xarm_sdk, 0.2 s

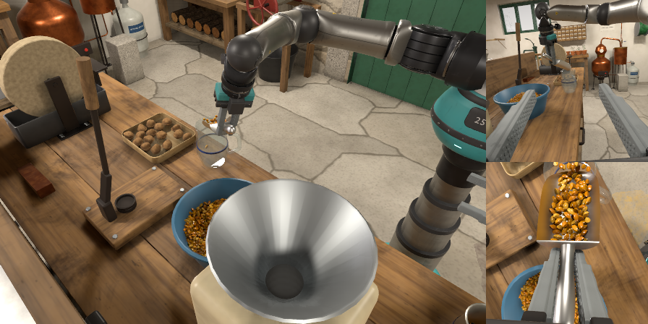R 408 -461 216, 0 -29 -96, -82 54 -17, 17. L 259 48 240, 13 -99 7, -99 -13 1, 80. Camera 872 42 723, -54 -52 -67, -68 73 -1
right.set_servo_cartesian([408.3, -461.0, 216.4, -169.9, -13.9, -126.0])
right.set_gripper_position(180)
left.set_servo_cartesian([258.5, 48.4, 239.7, 9.9, -86.0, 87.8])
left.set_gripper_position(850)

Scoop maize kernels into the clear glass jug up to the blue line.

right.set_servo_cartesian([408.5, -462.9, 219.2, -169.9, -12.8, -126.7])
right.set_gripper_position(0)
left.set_servo_cartesian([258.4, 48.4, 239.8, 9.7, -86.0, 88.0])
